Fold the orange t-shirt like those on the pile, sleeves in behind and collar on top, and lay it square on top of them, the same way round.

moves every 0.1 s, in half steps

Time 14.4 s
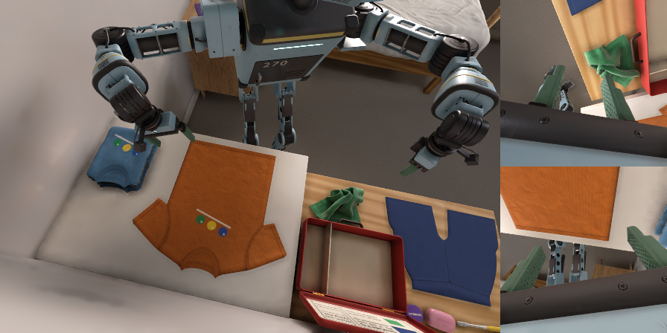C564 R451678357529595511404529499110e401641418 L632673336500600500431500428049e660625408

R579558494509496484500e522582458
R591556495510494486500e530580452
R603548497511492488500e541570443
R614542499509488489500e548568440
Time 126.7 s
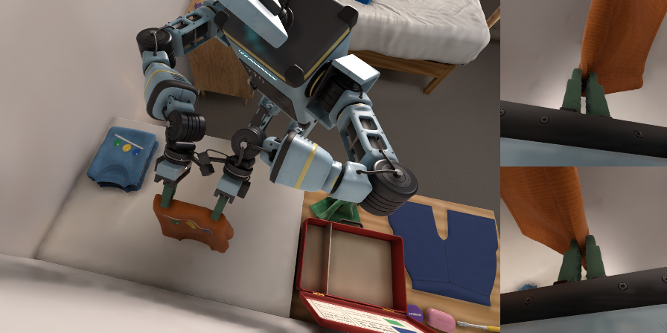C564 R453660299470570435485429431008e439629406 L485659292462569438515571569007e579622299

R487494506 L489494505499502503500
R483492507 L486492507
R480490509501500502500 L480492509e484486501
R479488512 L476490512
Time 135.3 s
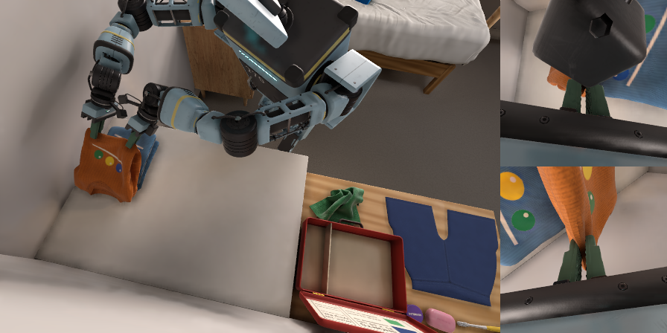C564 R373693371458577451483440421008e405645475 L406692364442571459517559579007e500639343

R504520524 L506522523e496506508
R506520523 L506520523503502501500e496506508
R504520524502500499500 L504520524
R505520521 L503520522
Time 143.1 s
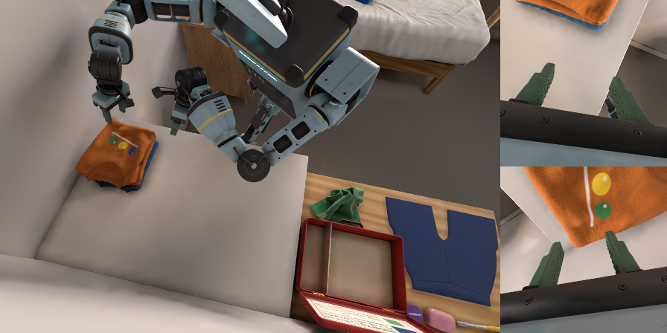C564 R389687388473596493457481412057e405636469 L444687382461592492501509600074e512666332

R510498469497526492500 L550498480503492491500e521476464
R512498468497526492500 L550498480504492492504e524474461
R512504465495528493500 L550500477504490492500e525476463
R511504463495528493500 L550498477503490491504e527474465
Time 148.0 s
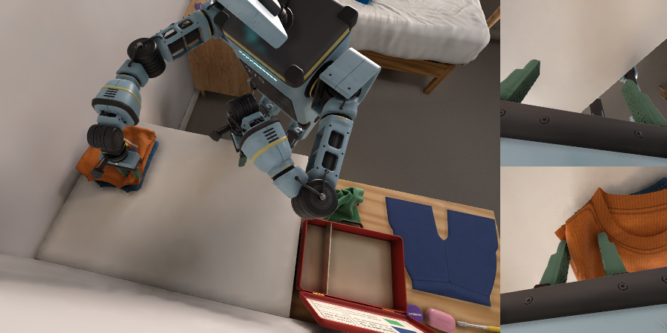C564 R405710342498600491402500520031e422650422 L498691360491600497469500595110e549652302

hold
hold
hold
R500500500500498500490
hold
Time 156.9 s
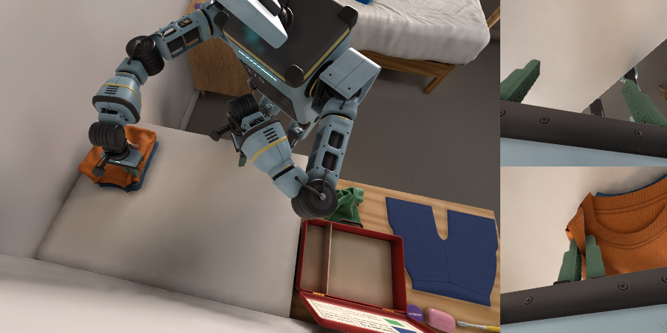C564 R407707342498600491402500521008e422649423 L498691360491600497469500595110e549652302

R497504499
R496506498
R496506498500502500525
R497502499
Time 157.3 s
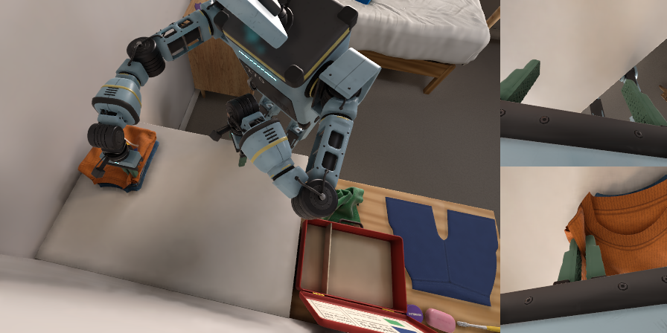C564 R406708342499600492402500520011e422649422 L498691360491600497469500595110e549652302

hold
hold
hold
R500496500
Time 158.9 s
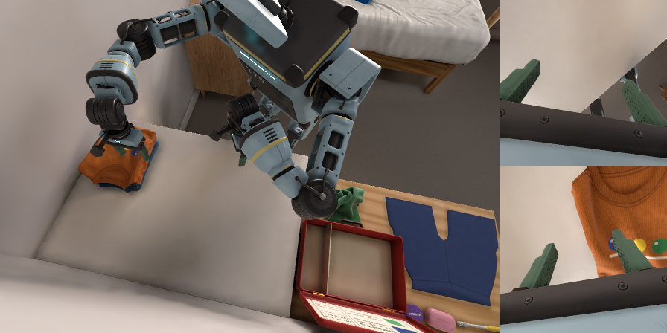C564 R414689351499600494402500520074e416640431 L498691360491600497469500595110e549652302

R532472553503500501509
R534472559504500499500e478482545
R538474561506500498508
R541476566
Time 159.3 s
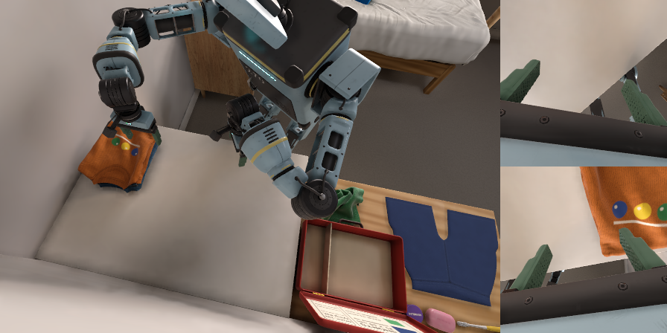C564 R422683364499600497402500521091e411637441 L498691360491600497469500595110e549652301

R542476568503500498508
R541480569
R540480568504500499506
R539480563e491486540
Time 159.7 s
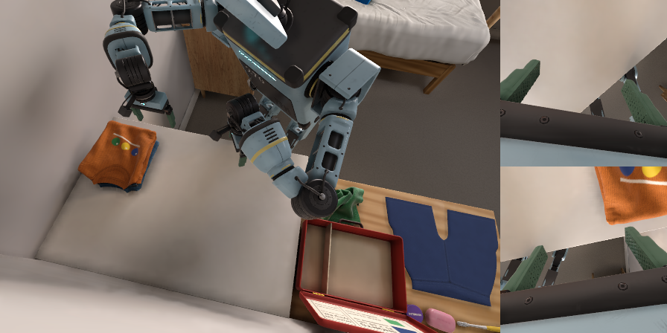C564 R431678379499600498402500521105e407636452 L498691360491600497469500595110e549652302

R538484559503500498505e493486536
R533486555503500498500
R527490547
R515492526
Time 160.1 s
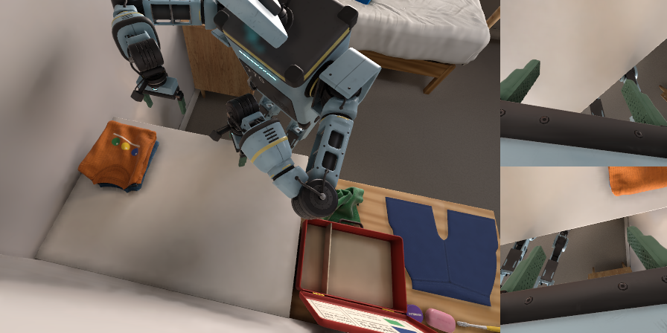C564 R438675390500600499402500521110e406634459 L498691360492600497469500595110e549652302

R506498508502500499500
hold
hold
hold
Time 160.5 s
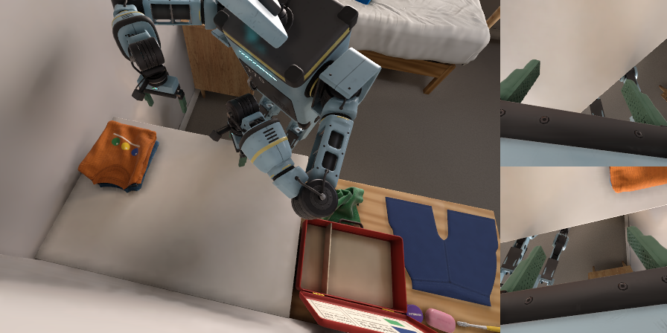C564 R438675391500600500402500521110e406634460 L498691360491600497469500595110e549652302

hold
hold
hold
hold
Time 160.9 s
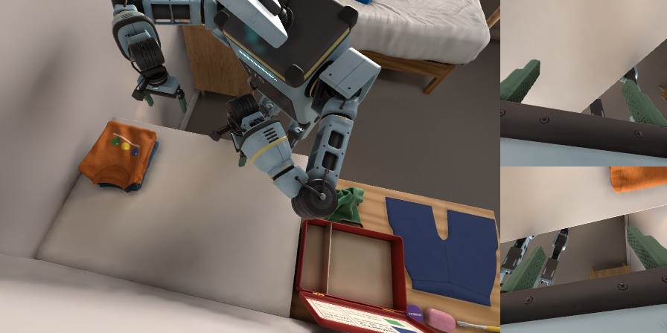C564 R438675391500600500402500521110e406634460 L498691360491600497469500595110e549652302

hold
hold
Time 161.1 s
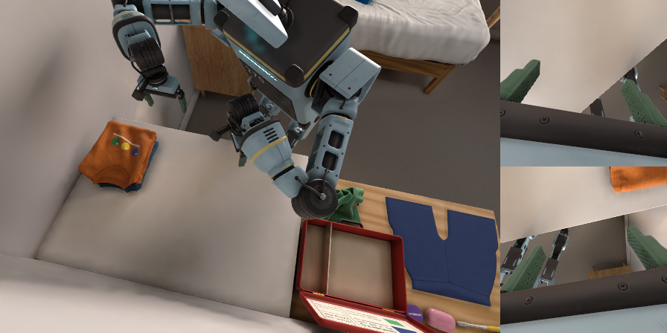C564 R438675391500600500402500521110e406634460 L498691360491600497469500595110e549652302

hold
hold
hold
hold
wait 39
done
